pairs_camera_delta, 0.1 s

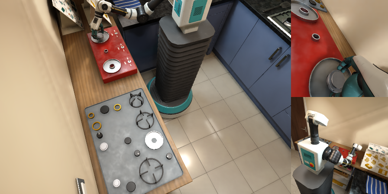R -366 -492 1390, 0 49 87, -54 74 -41, 63, tips 15 8 124, 23 85 125, 6 86 125, -10 41 61, -22 40 55. Base. Camera 1975, 0 -49 -87

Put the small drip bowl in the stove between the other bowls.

position x=+1 y=-8 z=-15 grip=-1 thumb thumb_x=+0 thumb_y=+0 thumb_z=+0 index index_x=+0 index_y=+1 index_z=+0 middle middle_x=+0 middle_y=+0 middle_z=+0 ring ring_x=+0 ring_y=-1 ring_z=+5 little little_x=+0 little_y=+0 little_z=+2 | base forward=+0 left=+0 turn_left=+0.0
